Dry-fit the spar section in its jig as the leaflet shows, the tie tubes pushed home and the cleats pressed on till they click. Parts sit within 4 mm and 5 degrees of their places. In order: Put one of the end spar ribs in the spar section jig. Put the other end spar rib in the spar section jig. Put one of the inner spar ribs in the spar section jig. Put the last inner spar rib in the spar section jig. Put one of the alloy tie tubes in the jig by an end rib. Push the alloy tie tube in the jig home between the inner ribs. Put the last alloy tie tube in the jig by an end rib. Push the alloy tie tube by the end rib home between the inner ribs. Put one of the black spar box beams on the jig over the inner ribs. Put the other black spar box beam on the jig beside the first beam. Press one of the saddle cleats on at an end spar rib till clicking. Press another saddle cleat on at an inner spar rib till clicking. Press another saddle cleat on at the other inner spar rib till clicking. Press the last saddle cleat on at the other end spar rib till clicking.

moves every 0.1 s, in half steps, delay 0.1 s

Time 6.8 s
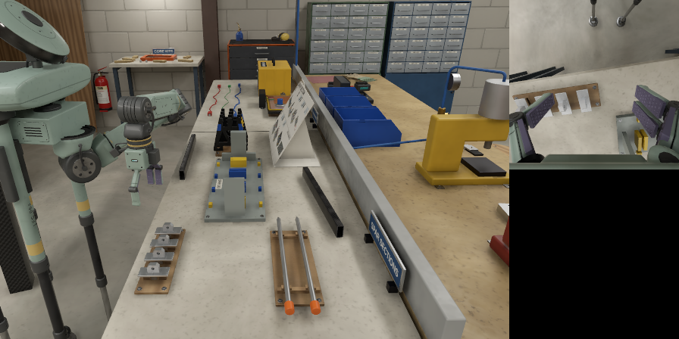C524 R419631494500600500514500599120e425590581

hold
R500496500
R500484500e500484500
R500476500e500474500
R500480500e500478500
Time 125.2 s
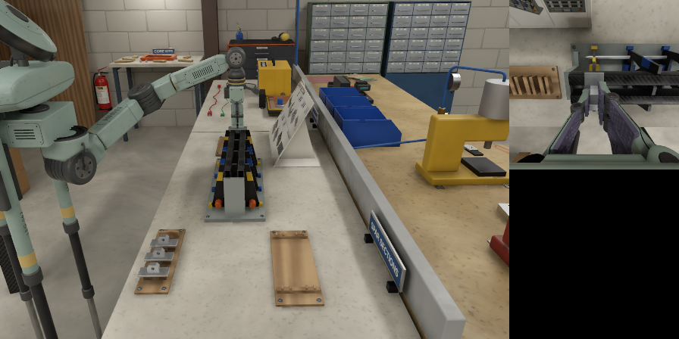C524 R478616609500600500501500400011e395589598

R501534502
R502544503
R502544503
R501542504
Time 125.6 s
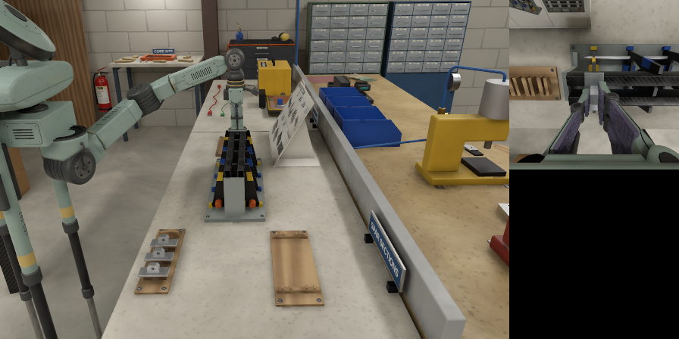C524 R478617608501600501501501400011e394589598

R501532504
R501518504
R501508504
R501498502
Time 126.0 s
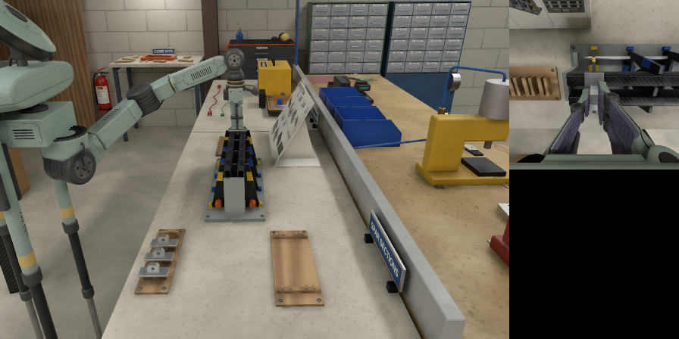C524 R478617609501600501501501400011e394589598

R500496500
R500496500
hold
R500496500
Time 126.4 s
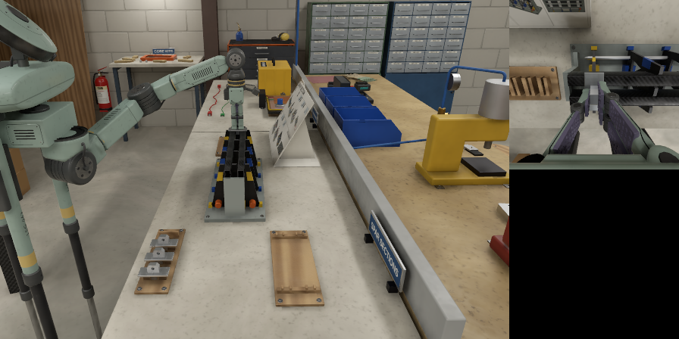C524 R478616609500600500501500400011e395589598

hold
hold
R499496498500500500510
R499496498500500500509
hold
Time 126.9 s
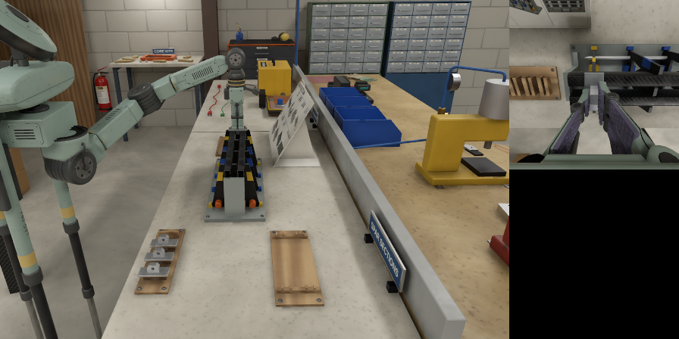C524 R478616609500600500501500400013e395589598

R500500500
hold
hold
R500490500
R500472500
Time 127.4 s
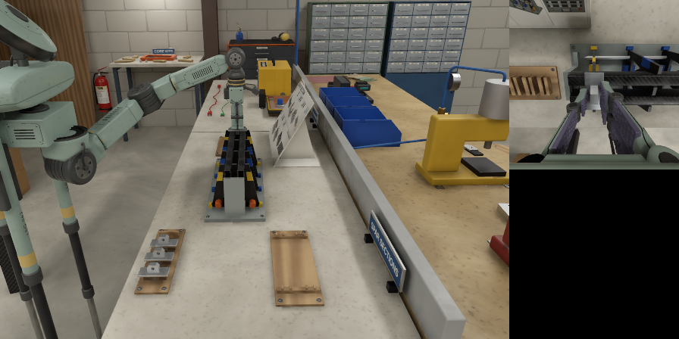C524 R478616609500600500501500400020e395588597

R497458490
R491458474
R483474450501500502507
R474490425
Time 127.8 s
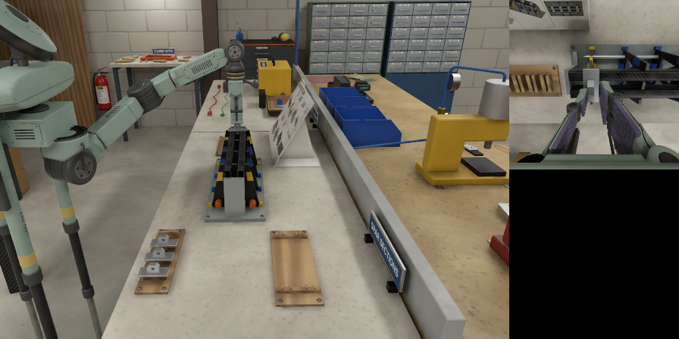C524 R477608605500600500501500400020e394584595

R471504407500500500500
R469512396
R468514395
R468514395
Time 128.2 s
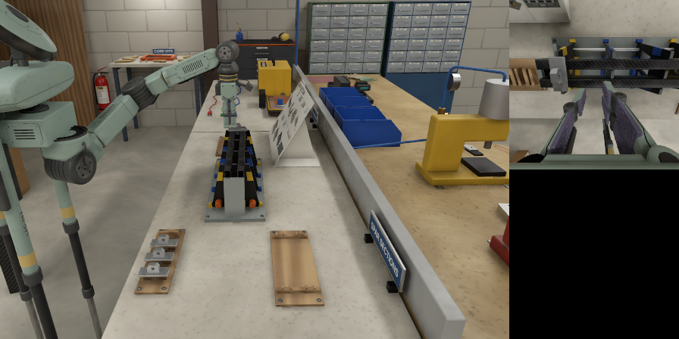C524 R471609585500600501501501400027e388583598

R465516392
R465516392
R467516390
R468518392
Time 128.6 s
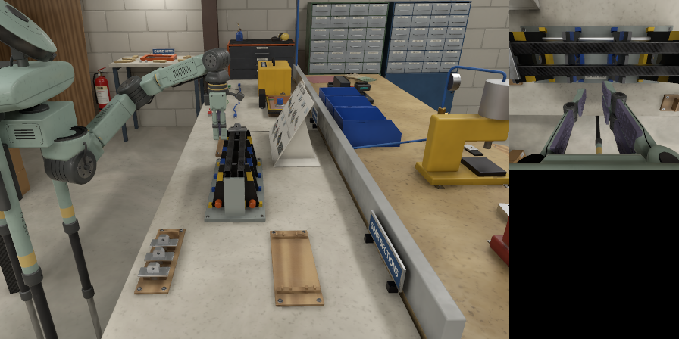C524 R464611566500600501501501400027e387583599

R468520395
R468524395
R469526396e527496485
R468530395
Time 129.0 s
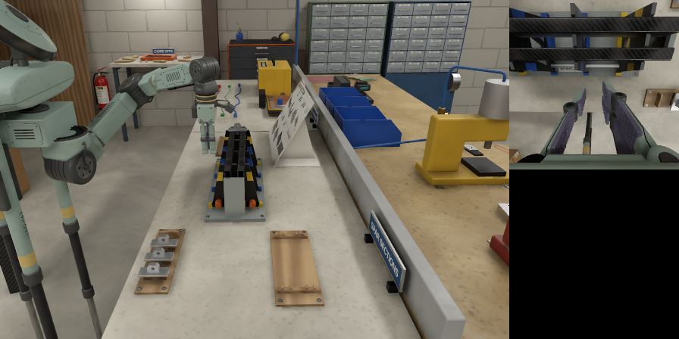C524 R456616541500600501501501400027e391580595

R468532395
R468534395e548508475
R469532396e560520471
R469534396e563516464
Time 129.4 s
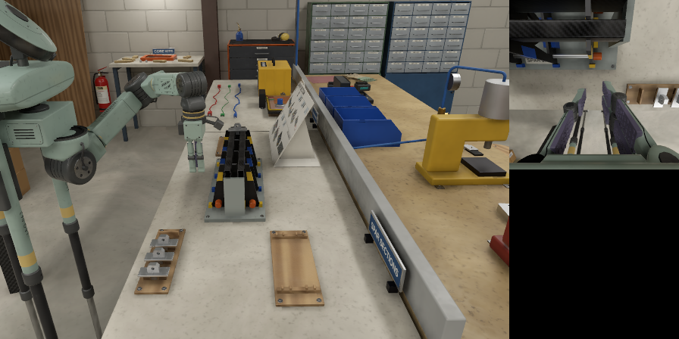C524 R449623519500600501501501400027e401581590

R468532399e568520458
R467532398e568516450
R470532398e562508442
R470530398e569518435
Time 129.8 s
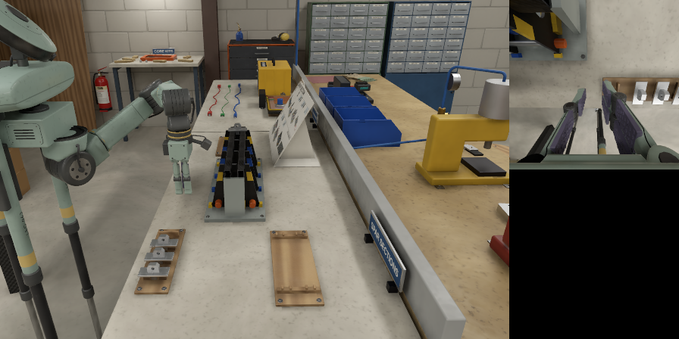C524 R443630497500600501501501400027e414583579

R468530399e567518429
R468532402e554504425
R475526419e541504435
R482516441e538522450
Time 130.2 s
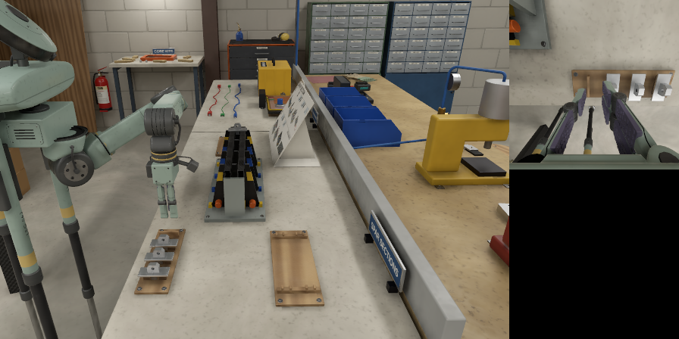C524 R437636478500600501501501400027e425585567

R491510467e528530470
R497504485e515520487
R498502494e505506496
hold
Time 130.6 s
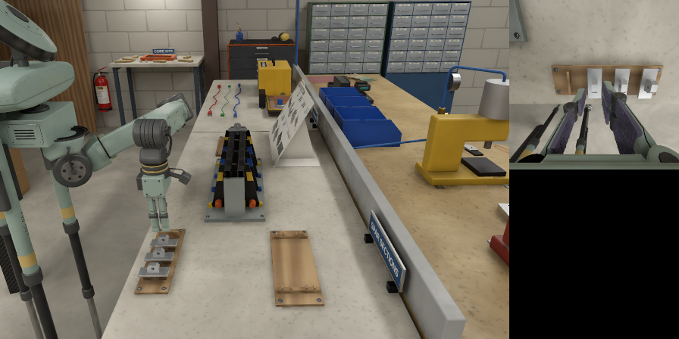C524 R434638470500600500501500400027e431589559

hold
hold
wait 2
R498514501
R500530503
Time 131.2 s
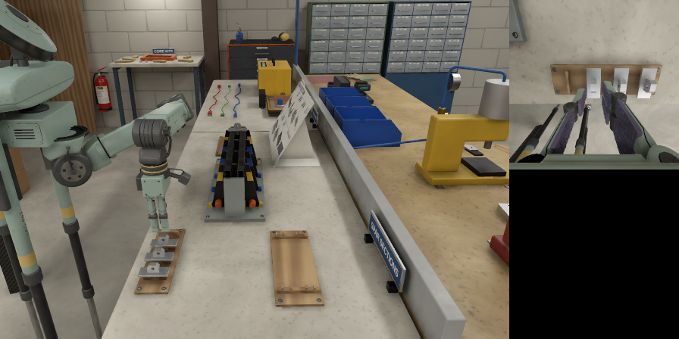C524 R434639469500600500501500400027e431589559

R500540503
R500544500
R500540500
R499534498
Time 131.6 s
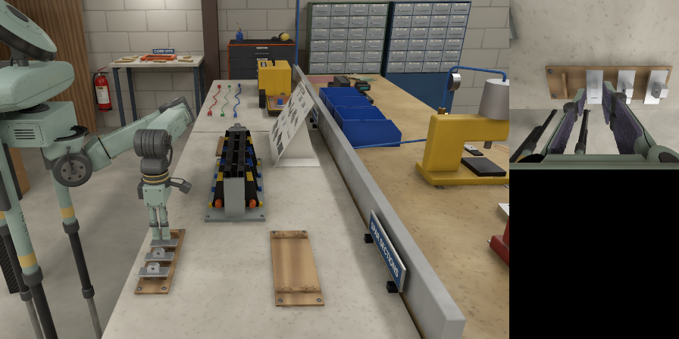C524 R434646470500600500501500400027e431592560

R500518500
R500506500
hold
R500500500500498500490
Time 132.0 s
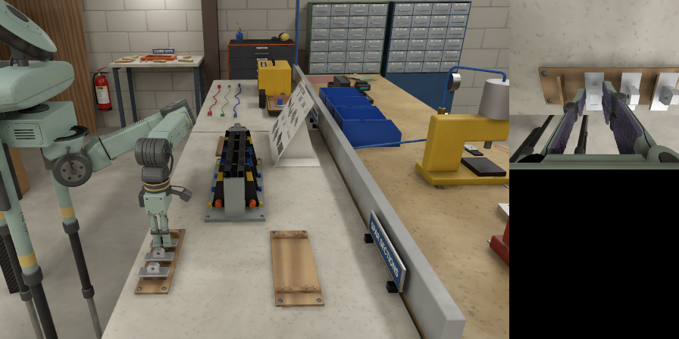C524 R434650470500600500501500400027e432594560

R500500500500498500490
R500500500500500500490
R500500500500500500477
hold
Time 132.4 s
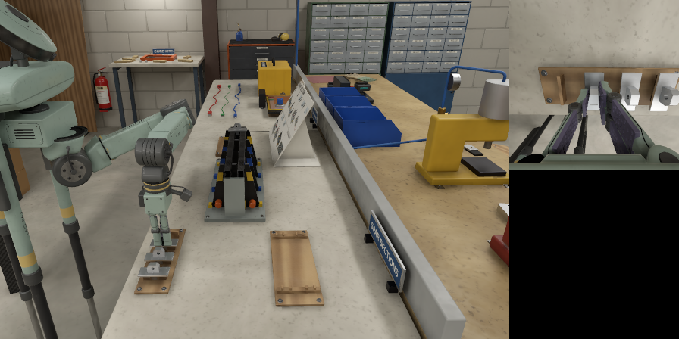C524 R434651470500600500502500400016e432594560

hold
hold
hold
hold
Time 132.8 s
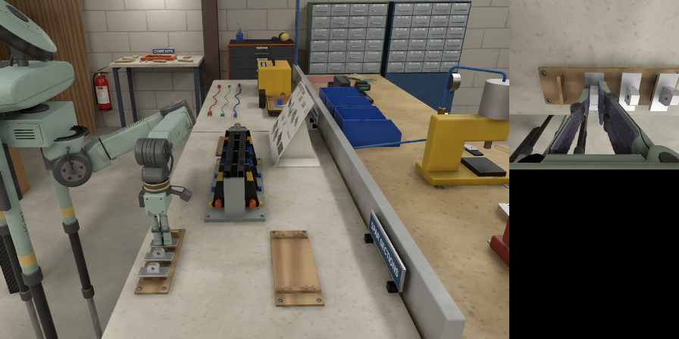C524 R434651470500600500502500400011e432594560

hold
hold
hold
R500480500
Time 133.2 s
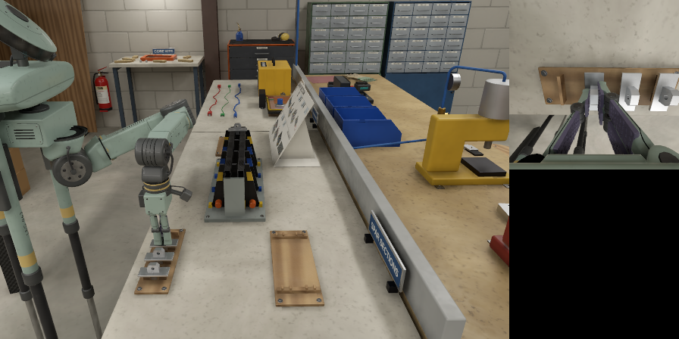C524 R434651470500600500502500400011e432594560

R501460504
R508452521
R516452543
R526448565
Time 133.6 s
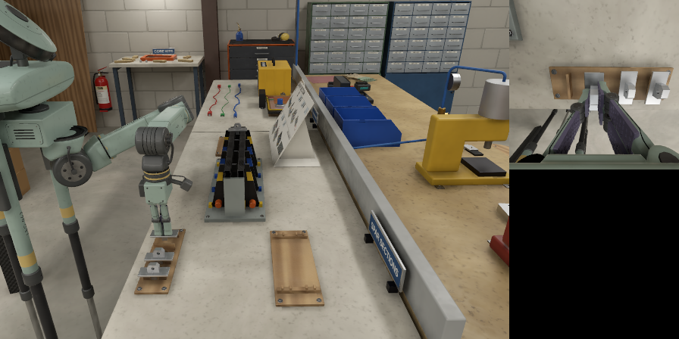C524 R435643472500600500502500400011e430591561

R532446581e463504564
R536446590
R537448592
R537446592
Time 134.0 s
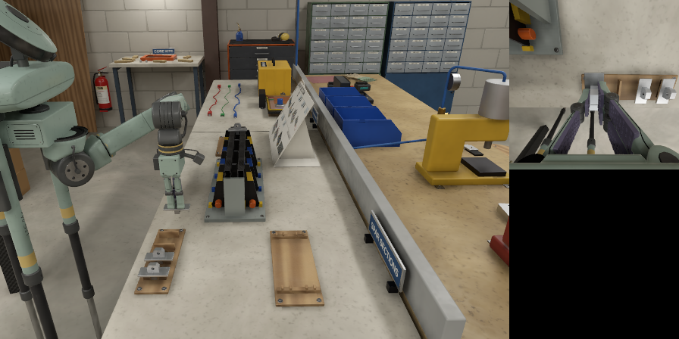C524 R443630492500600499502499400011e420591577

R535448588e450482547
R535448588e444468541
R535446591
R536452590
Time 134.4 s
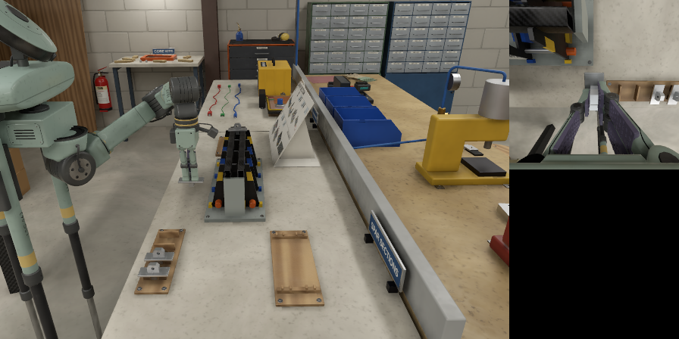C524 R450618511500600500502500400011e409587586

R539460593e457488529
R541470599e450478527
R540478602
R541484604
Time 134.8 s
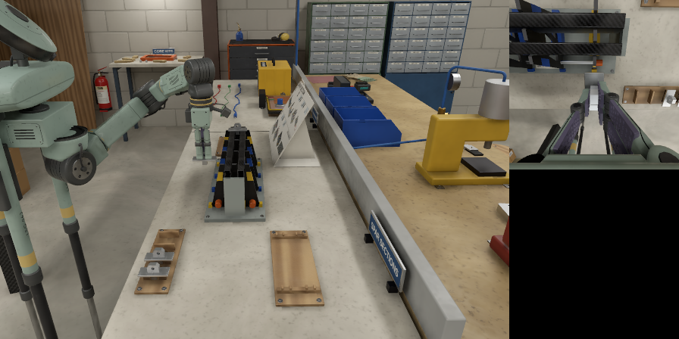C524 R458612529500600500502500400011e403585591

R540488602e470496517
R540492602e467484512
R540494602e477492509
R543498602
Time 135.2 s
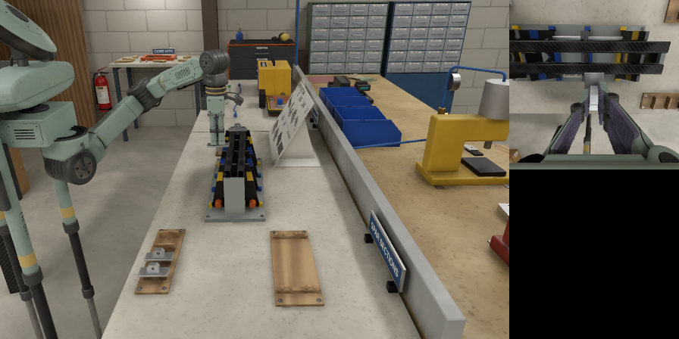C524 R466609551500600500502500400011e396584595

R544502604
R540502602
R536500590
R528504569
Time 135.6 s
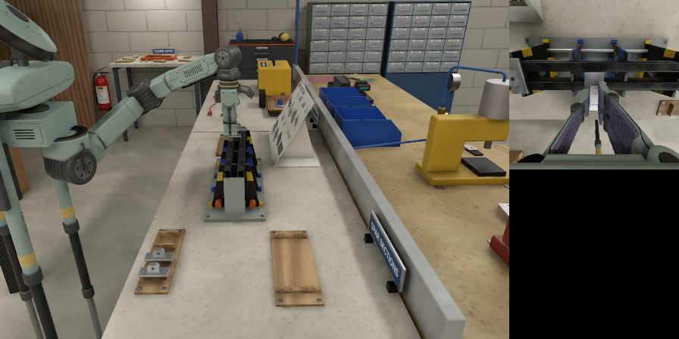C524 R475609573500600499502499400011e395585596

R518508541
R510506520
R506502508
hold
